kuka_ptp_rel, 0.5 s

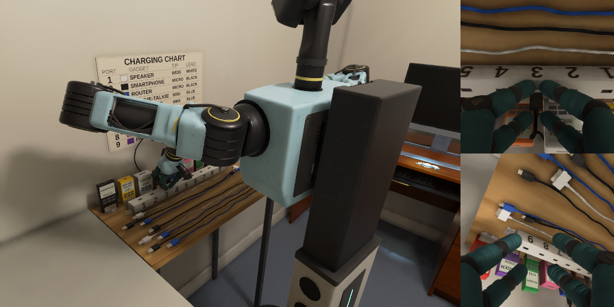R joints 114 71 -124 136 77 -54 -66, 404 -176 136, 30 28 -91, -69 73 0, 29, tips 19 -23 131, 19 23 131, -19 18 131, -19 -18 131. L joints 102 43 -125 123 56 -64 9, 454 160 65, 40 5 -92, -14 99 0, 3, tips 19 10 131, 19 -9 131, -19 -11 131, -19 11 131. Torso joints 691. Base. Camera -322 557 579, 68 -60 -42, -65 -76 5

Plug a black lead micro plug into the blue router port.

R: PTP_REL {A1 -0.02, A2 -0.11, A3 0.01, A4 -0.09, A5 0.05, A6 0.03, A7 0.00}
R: GRIP(29.3)
L: PTP_REL {A1 -1.79, A2 -0.69, A3 -0.59, A4 -1.18, A5 -1.90, A6 0.89, A7 0.85}
L: GRIP(4.8)
L: SET_thumb({thumb_x 0.0, thumb_y 1.1, thumb_z -0.5})
L: SET_index({index_x 0.0, index_y -0.7, index_z 0.9})
